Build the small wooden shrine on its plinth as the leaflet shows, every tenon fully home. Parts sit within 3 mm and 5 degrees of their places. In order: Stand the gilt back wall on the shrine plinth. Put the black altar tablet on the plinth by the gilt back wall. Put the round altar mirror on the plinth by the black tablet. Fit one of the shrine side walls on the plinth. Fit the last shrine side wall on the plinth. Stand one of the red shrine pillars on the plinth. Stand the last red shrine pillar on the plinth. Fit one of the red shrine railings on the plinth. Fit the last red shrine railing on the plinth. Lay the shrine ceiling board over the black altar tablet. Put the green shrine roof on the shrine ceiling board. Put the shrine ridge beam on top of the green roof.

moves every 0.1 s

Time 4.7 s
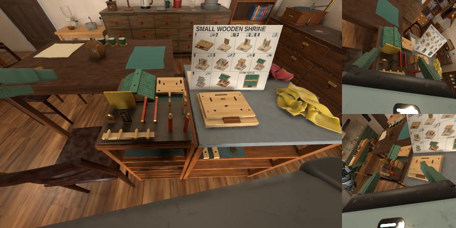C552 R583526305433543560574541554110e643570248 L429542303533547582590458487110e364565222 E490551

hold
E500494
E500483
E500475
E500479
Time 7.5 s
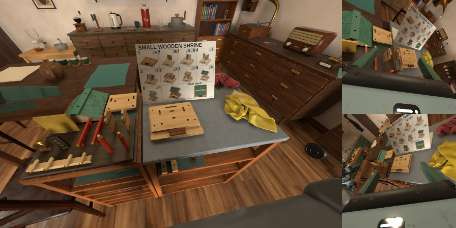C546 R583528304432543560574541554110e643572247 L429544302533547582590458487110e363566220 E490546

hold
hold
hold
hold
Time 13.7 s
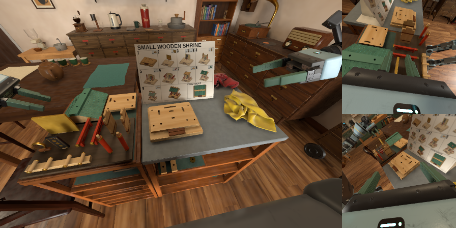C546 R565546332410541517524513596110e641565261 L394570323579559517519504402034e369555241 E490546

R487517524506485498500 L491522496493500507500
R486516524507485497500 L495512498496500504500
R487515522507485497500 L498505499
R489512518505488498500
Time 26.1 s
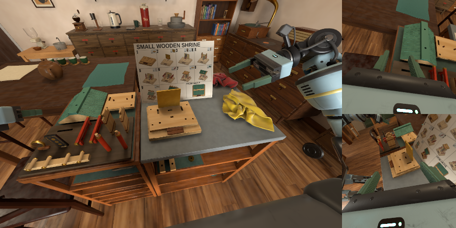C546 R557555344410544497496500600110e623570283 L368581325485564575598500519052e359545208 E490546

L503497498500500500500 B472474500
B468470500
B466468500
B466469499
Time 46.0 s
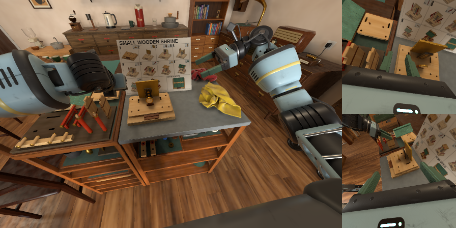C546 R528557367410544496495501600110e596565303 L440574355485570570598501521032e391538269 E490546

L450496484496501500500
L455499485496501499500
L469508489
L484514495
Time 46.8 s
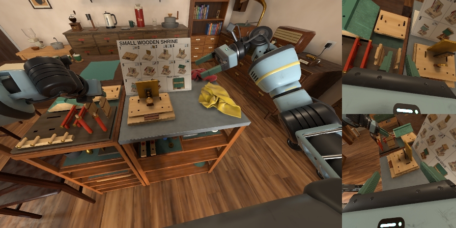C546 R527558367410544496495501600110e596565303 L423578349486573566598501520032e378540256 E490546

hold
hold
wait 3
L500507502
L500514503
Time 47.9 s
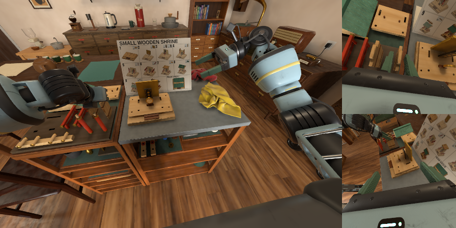C546 R527558367410544496495501600110e596565303 L423585351486573567598501520030e379544257 E490546

L499508501e500499500
Le499497499
L500500500
hold
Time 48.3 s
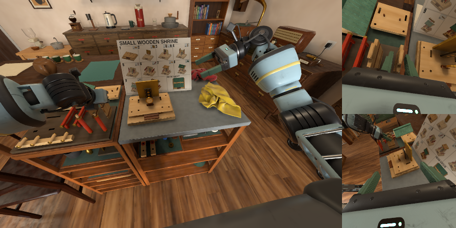C546 R527557367410544496495501600110e596565303 L423588351486573567598501520030e379544258 E490546

L500499501500500500470
hold
hold
hold
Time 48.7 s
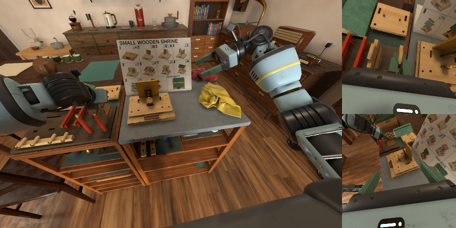C546 R527557367410544496495500600110e596565303 L423588352486573567598501520008e379544258 E490546

hold
hold
L500490500
L502480500
L508471505
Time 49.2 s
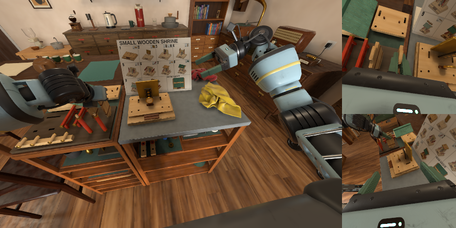C546 R528557367410544496495501600110e597565303 L423583352486573567598501520007e379542258 E490546

L517469511
L528479520
L537493526500499501500
L541502529e539498532
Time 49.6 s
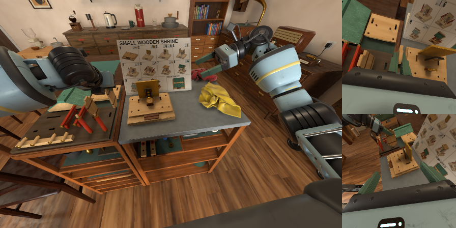C546 R527557367410544496495501600110e597565303 L434575359486574566598501520007e389538267 E490546

L542504529501499500500e541497529
L539504526
L534504522501499500500
L522508515500499500500
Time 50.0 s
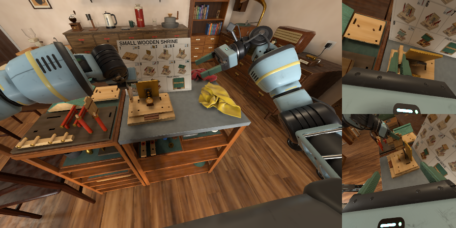C546 R527558367410544496495501600110e596565303 L450577371484573566598501522007e406538278 E490546

L510509508
L503507503
hold
hold
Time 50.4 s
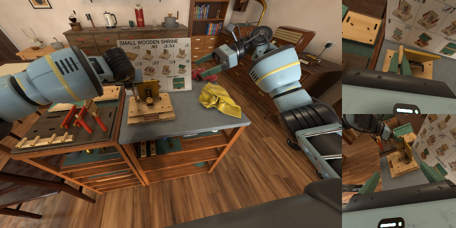C546 R527557367410544496495501600110e596565303 L453580373484573566598501522007e409540280 E490546

hold
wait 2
L503501502
L505503503
L505505503
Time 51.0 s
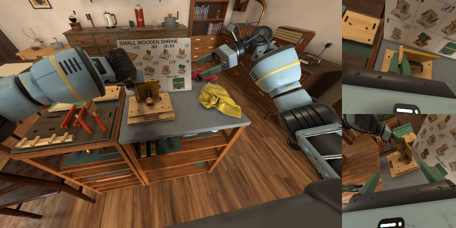C546 R527557367410544496495501600110e596565303 L455581374484573566598501522007e410540281 E490546

L502507501
L500507500
L499507500
L500506500500500499500
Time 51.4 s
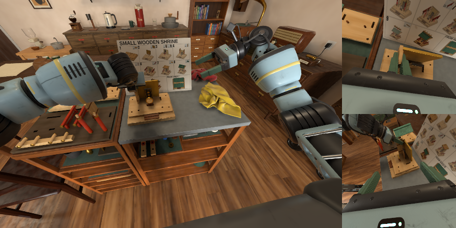C546 R527557367410544496495501600110e596565303 L455583374484573567598501522007e411542281 E490546

hold
hold
L500503500
L500506500
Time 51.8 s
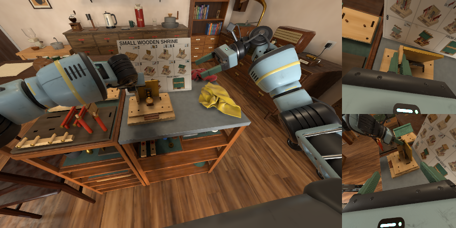C546 R527557367410544496495501600110e596565303 L455584374485573567598501522007e411542281 E490546

hold
L500501500500500500517
hold
hold
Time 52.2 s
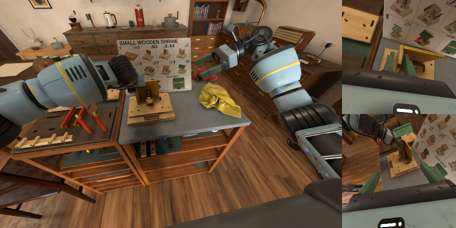C546 R527557367410544496495501600110e596565303 L455585374485573567598501522024e411543281 E490546

hold
L500498499
L501492493
L502484486
L503476478
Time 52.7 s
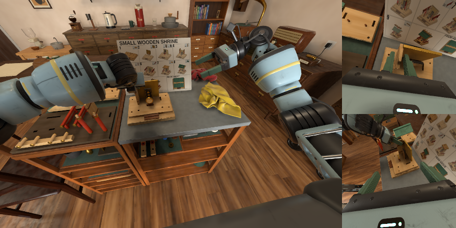C546 R527557367410544496495501600110e596565302 L455583372485573567598501522024e409541280 E490546

L501472472
L488474471e476482486
L473481473499501500505
L460491478
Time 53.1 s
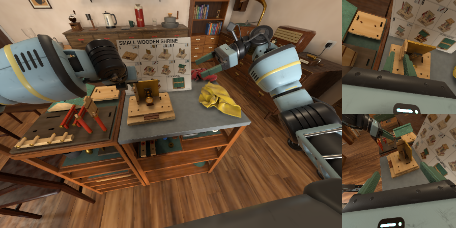C546 R527557367410544496495501600110e596565303 L451570359485573567598500521029e399534274 E490546

L454497483
L452502486
L453502487
L453502487500501501500e469501469
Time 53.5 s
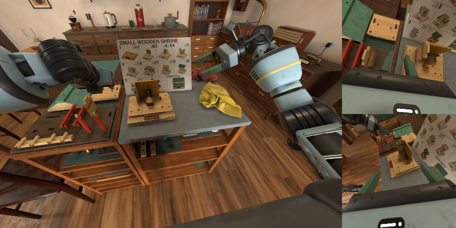C546 R528557367410544496495501600110e597565303 L431570352486573567598500521029e384536262 E490546

L453502487
L456503488
L461507489
L474512493
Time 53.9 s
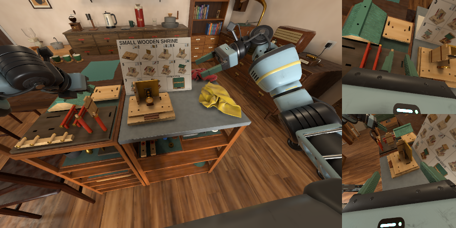C546 R528557367410544496495501600110e597565303 L412572347486573567598501520029e373538249 E490546

L488514497
L497510499
hold
hold
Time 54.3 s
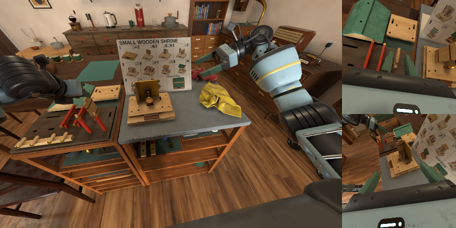C546 R528557367410544496495501600110e596565303 L409576346486573567598501520029e372540247 E490546

hold
hold
L499507502500501499500
L499515504
L498520504
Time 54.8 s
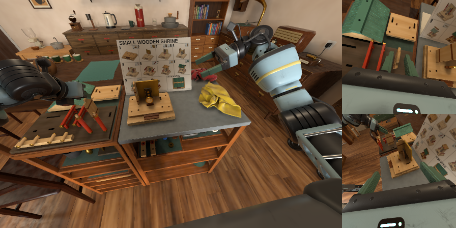C546 R527557367410544496495501600110e596565303 L409579347487573567598500519029e372541247 E490546

L499521504
L499518504
L500514503e501503502
L500508502e500499500
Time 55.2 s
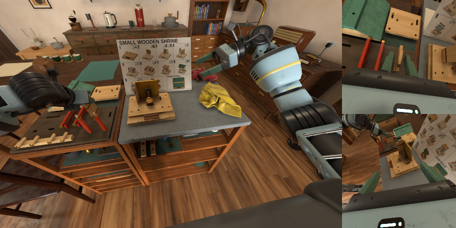C546 R528557367410544496495501600110e596565303 L408586348487573567598500519029e372544248 E490546

hold
hold
L500501500499500500500
L500500500499500500471
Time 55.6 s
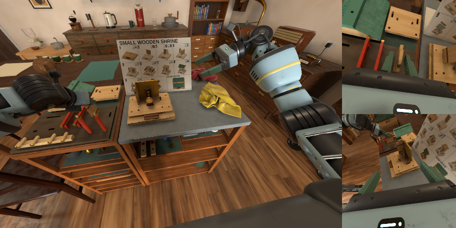C546 R528557367410544496495501600110e596565303 L408588348487573567598500519029e372544248 E490546

L500499500500500500500
hold
hold
hold
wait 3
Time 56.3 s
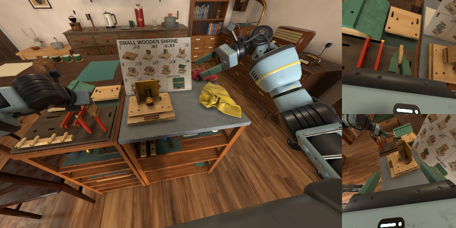C546 R527557367410544496495501600110e596565303 L408587348487573567598500519007e372544248 E490546

L500489500
L501476500
L505463501
L510456503
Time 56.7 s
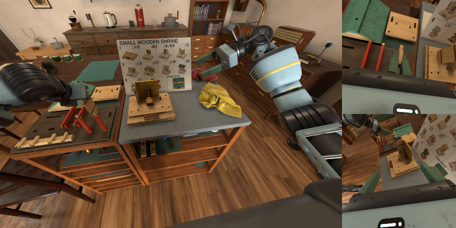C546 R527557367410544496495501600110e597565303 L409578349487573567598500519007e373541248 E490546

L519454508
L528458511e520477522
L537466515e526479528
L543473517500499501500e532480531
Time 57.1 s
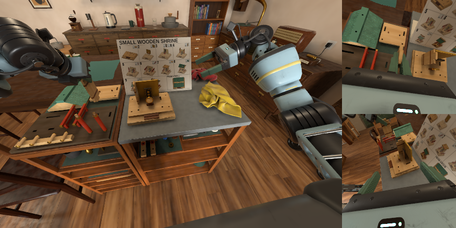C546 R528557367410544496495501600110e597565303 L418562352487574566598500519007e380532257 E490546

L547479519
L549482519501499500500
L550484519
L549483519
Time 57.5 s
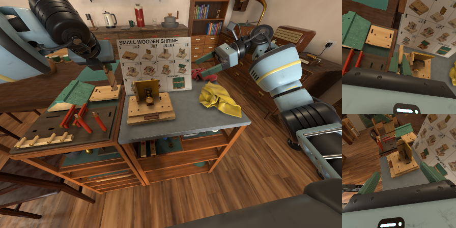C546 R528557367410544496495501600110e596565303 L438553360486574566598501520007e396526270 E490546

L549482519
L549483519500499500500
L549484519
L549485519
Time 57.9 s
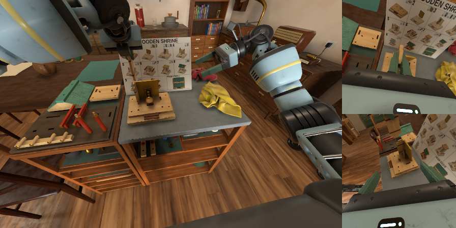C546 R528557367410544496495501600110e597565303 L459546369485574566598500521007e418521280 E490546

L549491519501500501500
L549501519
L541520517501499500500
L530537513
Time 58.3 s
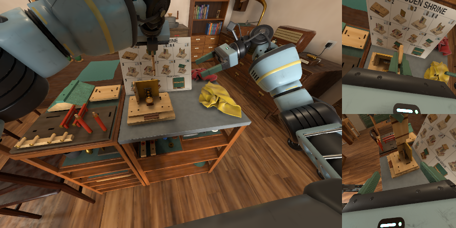C546 R527557367410544496495501600110e596565303 L480544377485574566598501522007e442522284 E490546

L516549508
L506554503
L501553501
L500547500
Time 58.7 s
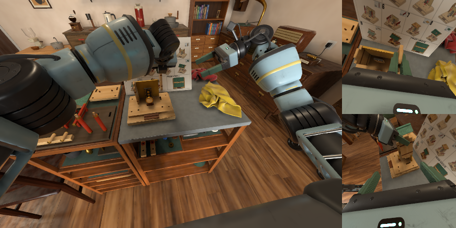C546 R528557367410544496495501600110e597565303 L486568380484573566597501522007e444533286 E490546

L500536500
L500525500e497509500
L500512500
L500503500
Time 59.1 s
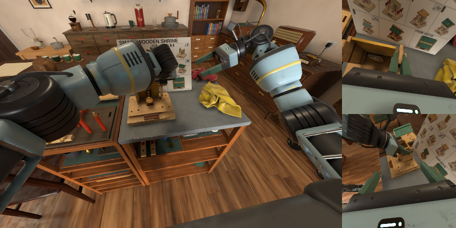C546 R528557367410544496495500600110e597565303 L486579380484573567597501522007e443538287 E490546

hold
hold
hold
L496501499500501500500
L494503499499501499500
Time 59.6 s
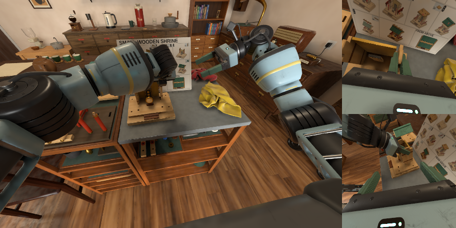C546 R527557367410544496495501600110e596565303 L485580380485573566598501522007e442538287 E490546

L494505499
L498506500
L500507500
L501507500
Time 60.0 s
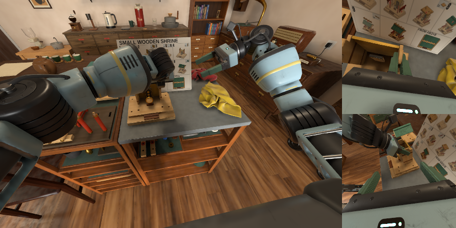C546 R527557367410544496495501600110e596565303 L484582380485573566598500521007e440539287 E490546

hold
L500502499
hold
hold
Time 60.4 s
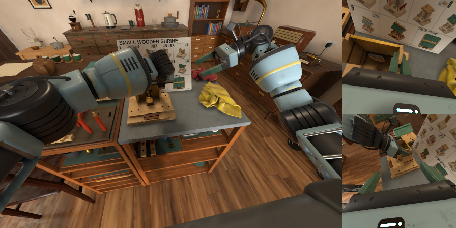C546 R528557367410544496495501600110e596565303 L484583380485573566598500521007e440540287 E490546

L500504500
L500507500
L500504500
L500502500499500500517
hold
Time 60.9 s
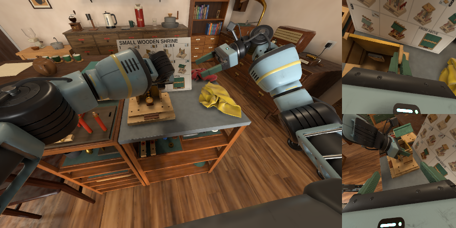C546 R528557367410544496495500600110e596565303 L484584380485573566598500521007e440540287 E490546

hold
L500502499500500500500
hold
hold
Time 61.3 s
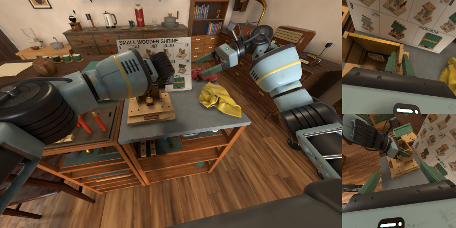C546 R528557367410544496495501600110e596565303 L484584380485573566598500521024e440541287 E490546

hold
hold
L500498499
L501490493
L502481484
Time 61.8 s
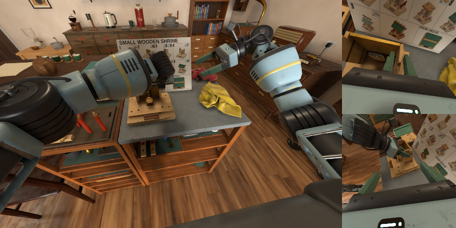C546 R528557367410544496495501600110e596565303 L485584379485573566598501521024e439540287 E490546

L502471475
L500463469
L493459468
L484460469500500500503
